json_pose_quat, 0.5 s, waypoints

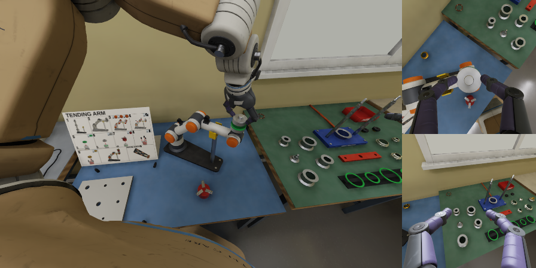R 529 -342 447, 85 15 -51, 17 -99 0, 66, tips 0 -42 146, 0 41 147. L 475 53 361, 38 -14 -92, -34 -94 0, 43, tips 0 30 146, 0 -30 146. Base. Head 24 47. Camera 91 30 663, 62 28 -73, 41 -91 0
{"right": {"position": [0.529, -0.342, 0.447], "rotation": [0.044, -0.866, -0.074, -0.492], "gripper": 0.066, "thumb": [0.000, -0.042, 0.146], "index": [0.000, 0.041, 0.147]}, "left": {"position": [0.475, 0.053, 0.361], "rotation": [0.037, 0.965, -0.166, 0.202], "gripper": 0.043, "thumb": [0.000, 0.030, 0.146], "index": [0.000, -0.030, 0.146]}, "base": [0.000, 0.000, 0.000], "head": [0.420, 0.819]}

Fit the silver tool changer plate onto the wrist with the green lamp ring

{"right": {"rotation": [0.045, -0.867, -0.074, -0.491]}, "left": {"position": [0.475, 0.053, 0.351], "rotation": [0.037, 0.964, -0.166, 0.203], "gripper": 0.029, "thumb": [0.000, 0.006, 0.138], "index": [0.000, 0.005, 0.132]}}
